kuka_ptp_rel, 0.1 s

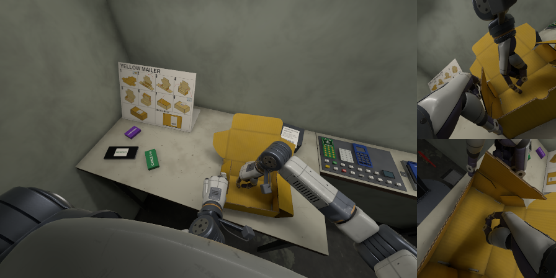R joints 37 27 -61 103 51 -86 -26, 418 -70 897, -2 -40 -92, 5 92 -40, 0, tips 33 78 95, 27 105 123, 5 40 64, -10 37 58, -22 37 55. L joints -19 13 -52 128 -60 -71 59, 351 52 951, 43 5 -90, -89 -11 -44, 68, tips 16 14 123, 13 -95 126, 6 -44 74, -10 -40 66, -21 -39 60. Torso joints 829. Head 18 52. Camera 120 25 1534, 59 19 -79, 31 -95 0

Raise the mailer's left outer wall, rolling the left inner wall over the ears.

R: PTP_REL {A1 0.01, A2 -0.02, A3 0.01, A4 -0.06, A5 0.02, A6 0.01, A7 -0.04}
L: PTP_REL {A1 1.33, A2 0.61, A3 0.78, A4 0.45, A5 5.87, A6 0.49, A7 -2.41}
L: GRIP(64.0)
L: SET_index({index_x 1.5, index_y 0.4, index_z 0.7})
